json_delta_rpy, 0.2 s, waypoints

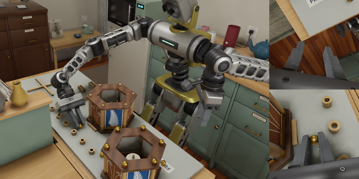R 583 -18 34, 0 76 -64, 100 0 0, 17. L 366 396 231, 0 -1 -100, -65 -76 0, 38. Base. Camera 1009 726 735, -60 -61 -52, -75 66 8

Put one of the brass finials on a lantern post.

{"right": {"position": {"x": 0.0, "y": 0.0, "z": 17.0}, "grip": 0.07}, "base": {"forward": -0.1, "left": 0.0, "turn_left": 0.0}}
